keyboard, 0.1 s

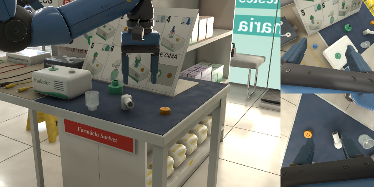R -1 241 838, -1 100 0, -99 -1 -12, 64. L -312 114 1145, 66 75 8, 24 -11 -96, 94. Camera 349, 0 32 95, 100 0 0

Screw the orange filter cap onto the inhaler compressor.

R> d19 f14 w5 q6
